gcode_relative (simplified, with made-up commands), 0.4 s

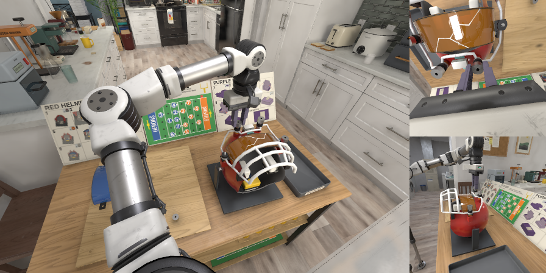R 625 -346 323, 0 0 -100, 9 100 0, 24. Base. Head -25 43. Camera 245 -36 700, 66 -31 -68, -43 -90 0

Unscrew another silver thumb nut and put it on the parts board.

G91 G1 X-0.1 Y-0.6 Z1.2 A0.0 B0.0 C49.9 S0.0
